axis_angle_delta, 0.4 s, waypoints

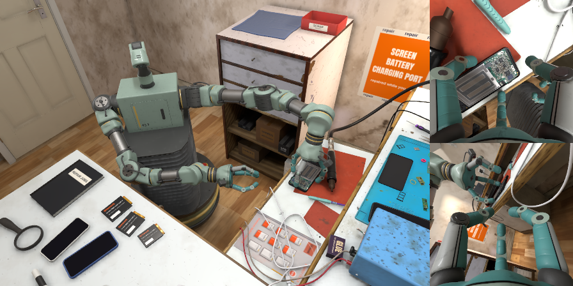R 501 408 -2, 26 97 0, 0 0 -100, 31, tips 0 -23 146, 20 12 147, -20 12 146. L 555 574 29, 23 -22 -95, 69 -65 32, 94, tips 0 55 146, 48 -27 146, -48 -27 147. Camera 1250 248 891, -74 2 -67, 10 99 -8

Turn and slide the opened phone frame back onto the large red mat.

right position: 0.0 0.0 0.0; gripper: 3.1; thumb: 0.0 0.0 0.0; index: 0.0 0.0 0.0; middle: 0.0 0.0 0.0
left position: -0.5 -0.5 3.4; gripper: 9.4; thumb: 0.0 0.1 0.0; index: 0.0 -0.1 0.0; middle: 0.0 0.0 0.0
